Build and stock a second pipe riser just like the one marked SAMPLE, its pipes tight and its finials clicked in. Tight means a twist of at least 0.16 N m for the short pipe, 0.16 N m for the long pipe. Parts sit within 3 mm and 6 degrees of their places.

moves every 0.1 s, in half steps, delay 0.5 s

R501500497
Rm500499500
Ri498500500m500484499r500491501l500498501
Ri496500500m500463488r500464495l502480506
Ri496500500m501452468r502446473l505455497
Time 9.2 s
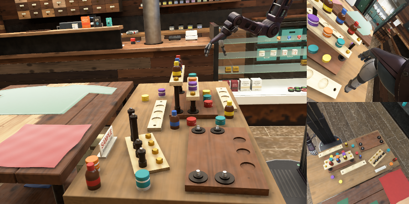C520 R580565594500600500401500516081t513490603i518589604m503590605r489590602l476588586e662538621

Ri497500500m502463463r502455456l506448474
Rm502483472l504465460
hold
Rm500498494l500499486
Rm500500496r500500498l501500498
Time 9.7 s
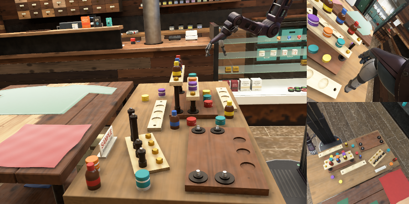C520 R580565594500600500401500516074t513490603i515589604m503563600r489567602l477577590e662538621

Rr500500498l501500498e490492522
Rl500501498e475476555
R499498498r500500498e465464573
Re459454575
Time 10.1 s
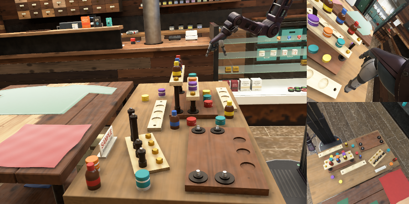C520 R580565594500600500401500516061t513489603i513589604m505537566r491533560l482532553e662538621

Re456450570
Rr500500499e455446561
Re454442552
Rr500501499e453438546
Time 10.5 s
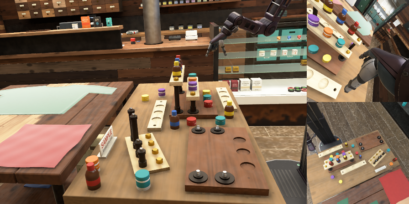C520 R580565594500600500401500516061t513489603i513589604m505537563r491533558l482533551e659536626

R502500499e453436538
Re453436531
Re453436522
Re451434516
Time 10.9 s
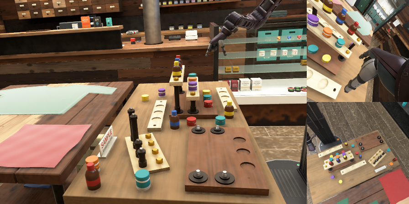C520 R580565594500600500401500516061t513489603i513589604m505537563r491533556l482533550e650526640

Re451430509
Re453430503
Re453430496
Re453430489
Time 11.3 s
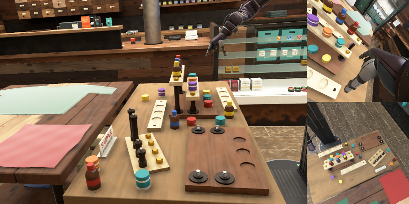C520 R580565594500600500401500516061t513489603i513589604m505537563r491534556l482533550e640513647

R501494497t500508501i500493501e460436485
R502478499t500512501i500489501e477452493
R503466498t500514501i500486501e490466504
R503462498t500512500i500487500
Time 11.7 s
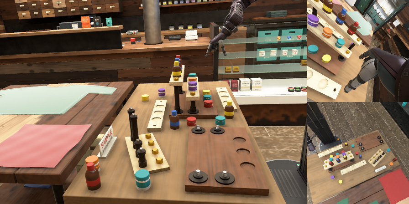C520 R580565594500600500401500516061t513489603i513589604m505537563r491534556l482533550e631499649

R501470497t500506501i500493501m500500499
R501482497t500502500i500498500
Rt500508500i500493500
R501498497t501523497i501479497m500500498r500500498l501500498
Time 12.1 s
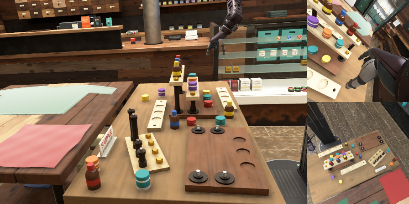C520 R580562594500600500401500516048t513498604i513580605m505537563r491534556l482533550e623487647

Rt500498500i500499500m500499500r500500499l501500500
Rt500498500i500503500m500500501r501500500
Rt499490501i499511501r500500501l500500501
R502500496t500497500
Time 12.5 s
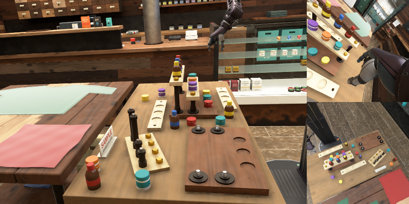C520 R580558594500600500401500516036t513506605i513571606m505537562r491534556l482533550e623483649

hold
R502498496
R502498496
hold
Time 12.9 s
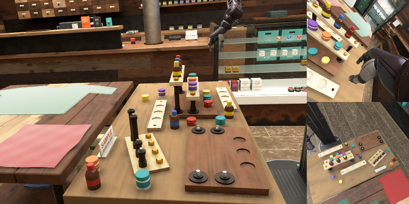C520 R580557594500600500401500515027t513511605i513566605m505537562r492534555l483533550e623483649

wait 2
B503504504
B508511511
B513518518
B517524524
B521530530
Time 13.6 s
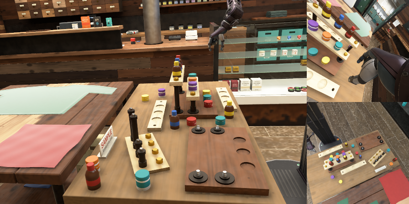C520 R580557594500600500401500516030t513510605i513569606m505537563r492534556l482533550e622483649

B525536536
B528541541
B531546546
B533550550
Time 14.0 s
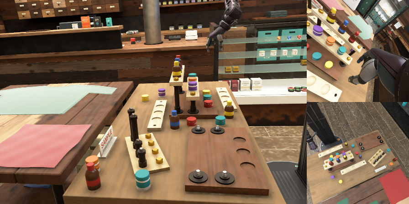C520 R576557587500600500401500513030t513510605i513569606m505537563r492534556l482533550e616483642

B535553553
B537555555
B538557556
B538558557
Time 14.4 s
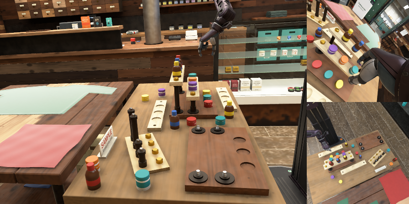C520 R559557556500600500400500500030t513510605i513569606m505537563r492534556l482533550e595483620

B538558558
B538558558
B537556555
B536553552
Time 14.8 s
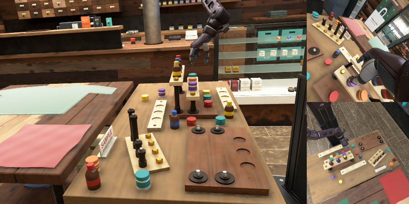C520 R544557518500600500401500486030t513510605i513569606m505537563r492534556l482533550e569483582

B534550549
B531546546
B528541542
B524536536
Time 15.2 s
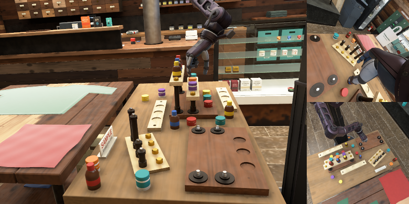C520 R534558462500600500406500467030t513510605i513569606m505537563r492534556l482533550e548483536

B521531530
B517525525
B513518519
B508511512
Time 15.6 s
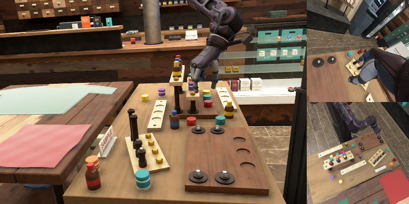C520 R533558420500600500412500453030t513510605i513569606m505537563r492534556l482533550e536483494

B504505505
hold
hold
hold
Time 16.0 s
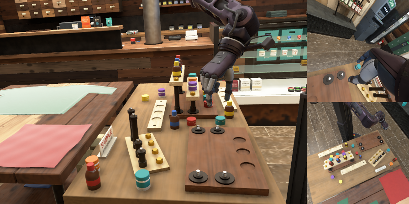C520 R537557395500600500416500445030t513510605i513569606m505537563r492534556l482533550e532483467

hold
hold
hold
hold
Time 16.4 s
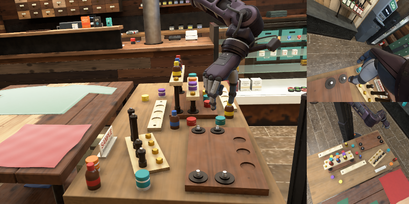C520 R537557391500600500417500444030t513510605i513569606m505537563r492534556l482533550e531483460

hold
R503502501
R503510498e500512500
R503524498e500526500
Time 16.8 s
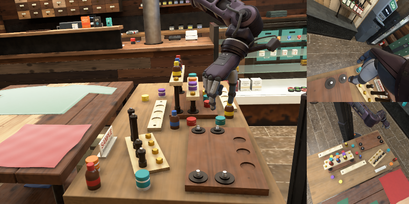C520 R537557391500600500417500444030t513510605i513569606m505537563r492534556l482533550e531483460

R503538498e500538500
R502548499e502546499
R502550499e502548499
R503548501e500546500
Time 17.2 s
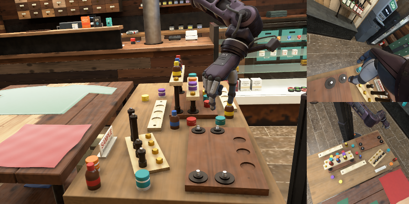C520 R537558392500600500417500444030t513510605i513569606m505537563r492534556l482533550e531483460

R503544501e500544500
R502540499e499544503
R502542499e501546502
R504540500e500542500
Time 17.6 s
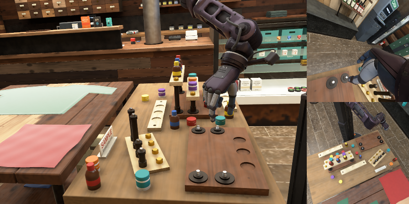C520 R537567391500600500417500444030t513510605i513569606m505537563r492534556l482533550e531490460

R503540498e500540500
R502540499e500540500
R502538499e500540500
R502538499e498540501
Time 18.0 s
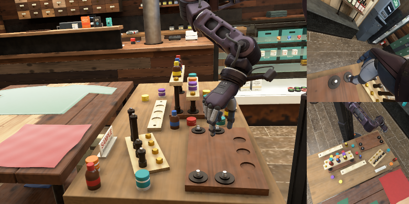C520 R537576391500600500417500444030t513510605i513569606m505537563r492534556l482533550e531500460

R502536499e498540501
R503532501e497536502
R503518501e498522501
hold
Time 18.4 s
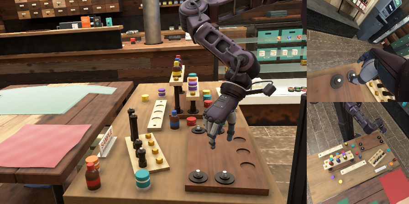C520 R537585391500600500417500444030t513510605i513569606m505537563r492534556l482533550e532509460

hold
hold
hold
R483502511
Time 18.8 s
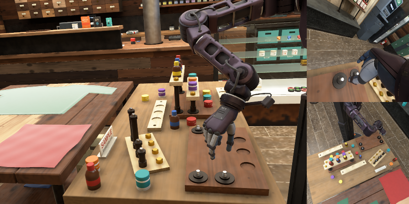C520 R537591391500600500417500444030t513510605i513569606m505537563r492534556l482533550e531517460

R460504523
R435506536
R420508545500498500500e495482553
R408510550e497480552
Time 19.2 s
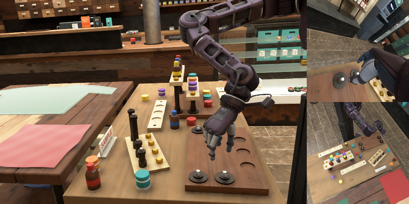C520 R537592391500600500417500444030t513510605i513569606m505537563r492534556l482533550e531518460

R402510554e499484552
R402508554500498500500e500486542
R402508554e501490532
R402508554e501490525
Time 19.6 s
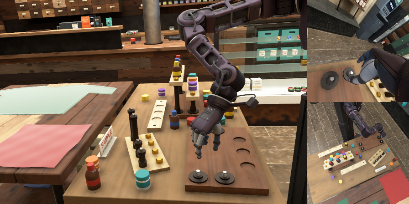C520 R527593397500600500417500444030t513510605i513569606m505537563r492534556l482533550e530517466

R407508551499498503500e500492512
R416506547e501502509
R433508537e502508503
R455512526
